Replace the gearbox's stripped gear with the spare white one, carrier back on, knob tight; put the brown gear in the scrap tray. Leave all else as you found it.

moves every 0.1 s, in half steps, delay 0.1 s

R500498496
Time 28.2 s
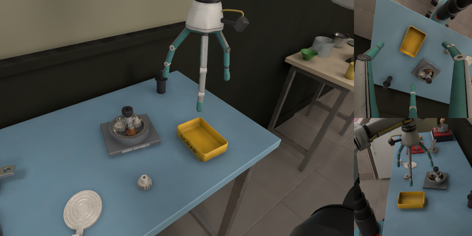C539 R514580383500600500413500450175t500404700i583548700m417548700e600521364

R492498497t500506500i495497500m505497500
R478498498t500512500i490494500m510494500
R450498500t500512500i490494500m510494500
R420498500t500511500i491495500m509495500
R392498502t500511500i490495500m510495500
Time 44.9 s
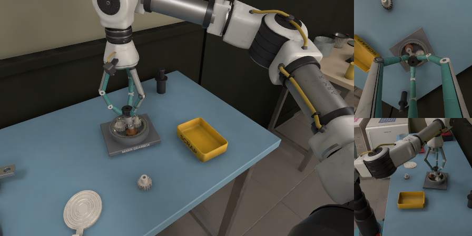C539 R466604385500600500415500552025t500481699i516510699m483510699e554547377

Rt500507497i490492496m512495496
Rt500507498
Rt500506498i491493497m511495497
Rt500508498i489492496m513494496
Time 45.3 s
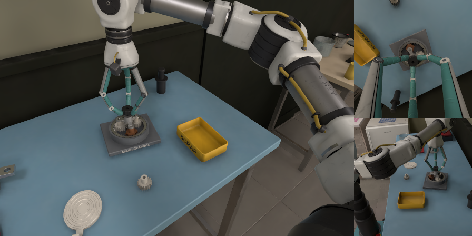C539 R467604385500600500412500547025t500481699i516510699m483510699e554547377

R500496496500498500500t500504499i494496498m507497498
R500496496500496500500t500500499i499500500m501500500
Rt500499500i501500500m499501500
R500498498502500500500t500498500i502500500m499501500
R500498498502516500500t500498500i502501499m499501499
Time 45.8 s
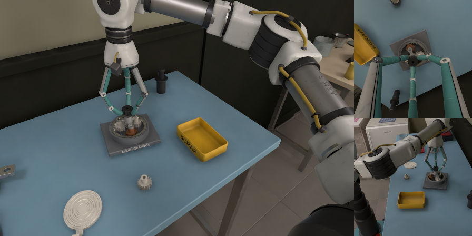C539 R467603385500600500411500546029t500479699i518511699m481511700e554547377

R498498498500540500500t500497500i502501500m498501500
R498498496500572500500i502501500m497501500
R498498496500606500500t500498500i503501500m498501500e502492498
R500498496500628500500t500498500i503501500m498501500
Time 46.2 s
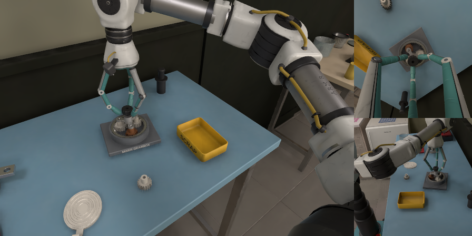C539 R466604385500600500438500578036t500476699i521512699m478512699e554546377

R500496496500642500500m499501500
R500498496500646500500t500499501
R500498498500648500500e502484496
R500498496500648500500
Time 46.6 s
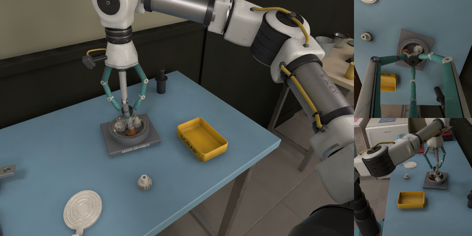C539 R466604385500600500514500599038t500474700i522513699m478513699e554544377

R500496496500648500500
R500498496500648500500
R500498498500648500500
R498498498500648500500
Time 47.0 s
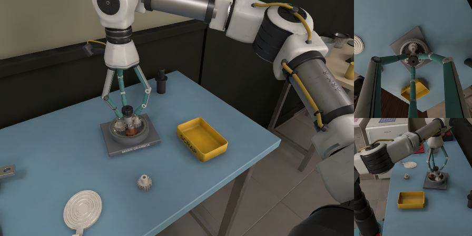C539 R467604385500600500576500565038t500474700i522513699m478513699e555542376

R500496496500648500500e500480494
R500498496500648500500
R500498496500648500500
R498498496500648500500
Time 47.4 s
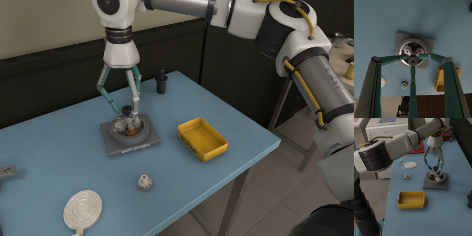C539 R467603385500600500599500487038t500474700i522513699m478513699e555538375

R500498496500648500500
R500498496500648500500
R500498496500648500500
R500496498500648500500e499480492
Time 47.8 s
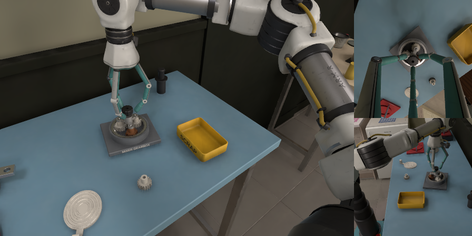C539 R466603385499600500557500418038t500474700i522513699m478513699e555536374

R500498498500648498500
R498498496500648500500
R498498496500648500500
R500498496500648500500e499476488
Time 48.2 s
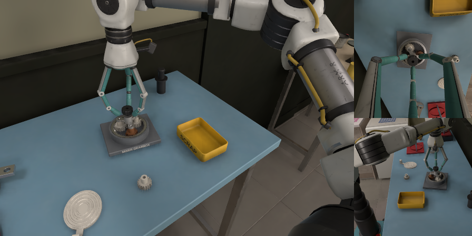C539 R466604385500600500468500405038t500474700i522513699m478513699e555532372

R500496498500648500500
R500496498500648500500
R500498496500648500500
R500498496500636500500
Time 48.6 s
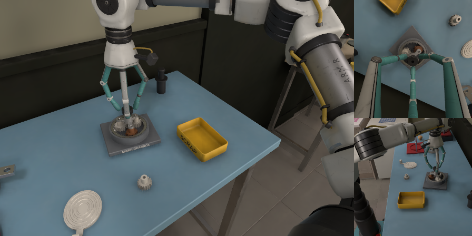C539 R467604385500600500409500459038t500474700i522513699m478513699e555528370

R500498496500616500500
R498496498500586500500t500505500i497498501m504498501
R500498498500554500500m504498501
R500498498500514500500t500505500i496498500m504497500
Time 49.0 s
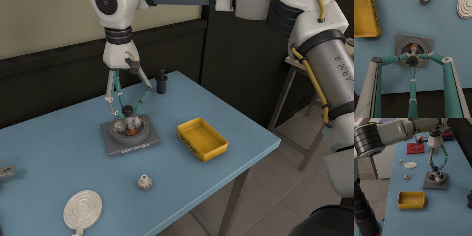C539 R466603385500600500400500503032t500478700i520511700m480511700e554525368

R500498496500472500500t500503499i497498499m504498499
R500498496500430500500t500508498i491495497m510494497
R498498496500394500500t500511497i487493496m514492495e503520512
R498498498500370500500t500509498i491494497m512494496
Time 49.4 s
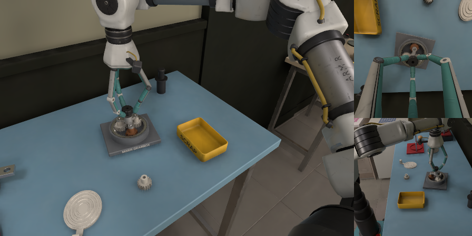C539 R467603385500600500403500475026t500481699i516510699m482509700e555527369

R498498496500358500500t500509497i491494496m513495495
R498496496500354500500t500508497i492494497m512496496
R498496496500352500500i491494497
R498496496500352500500t500511497i488493496m514493495
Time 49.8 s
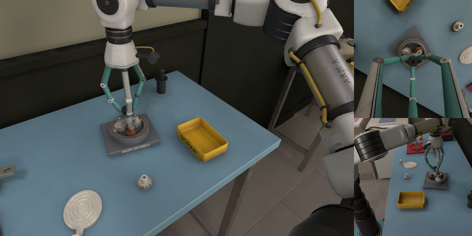C539 R467603385500600500460500408025t500481699i517509699m483509699e555531372

R500496496500350500500i487493496m514493495e501522510
R500496496500352500500t500513496i484491494m517492494
R500496494502352500500t500514495i482490493m519491493
R500496494502352500500t500512497i486492495m516492495
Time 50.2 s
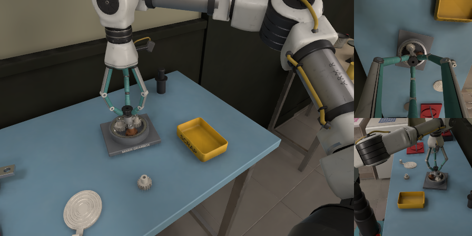C539 R467603385500600500541500409025t500481699i516509699m483509699e555534373

R500496494500352500500t500510497i488493496m514493495
R500496494500352500500t500512497i486491495m516492495
R500496496500352500500t500514496i484491494m518491494e501520508
R500496496500350500500i482490493m519491493
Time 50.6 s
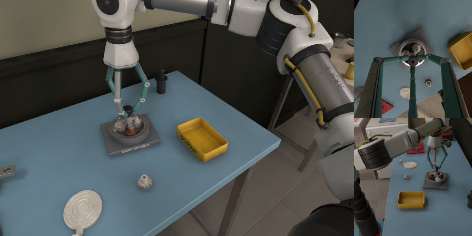C539 R467603385500600500595500468025t500481699i516509699m483509699e555538375

R500496496500350500500m518491493
R500496496500352500500t500512496i485492494m516492494
R500496496500352500500t500513496i484491494m517491494
R500496496500352500500t500511497i487492495m515493495e502518506
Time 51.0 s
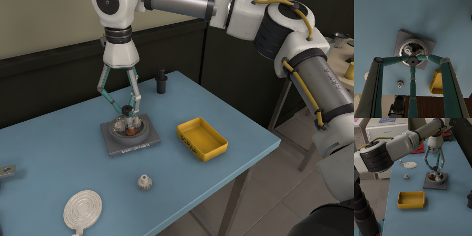C539 R466603385500600500592500540025t500481699i516509699m483509699e554541376

R500496496500352500500t500509498i489493496m513494496
R500496496500352500500t500510497i487492495m514493495
R500496496500352500500t500509497i489493496m513494495
R500496496500352500500m512494496
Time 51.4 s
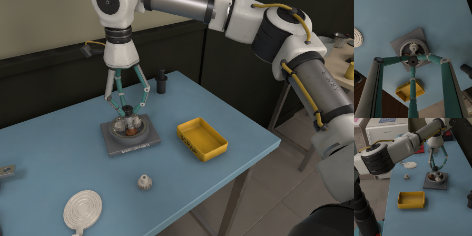C539 R466603385500600500523500597025t500481699i517509699m483510699e554543376

R500494496500352500500t500508498e502514504
R500494496500352500500t500509498i488493496m513494496
R500494496500352500500
R500494496500362500500t500510497i487492496m514493495
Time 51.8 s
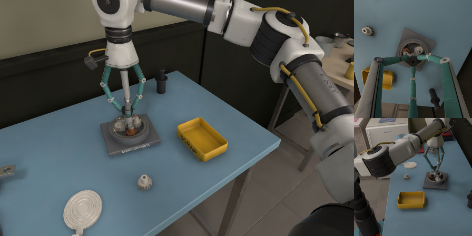C539 R467603385500600500452500588025t500481699i516510699m483510699e554545377

R500492496500380500500t500508497i489493496m513494495
R500492498500412500500t500507498i490493497m512494496
Rt500508498i489493496m513494496
R500494496502478500500t500510497i487492495m515493495
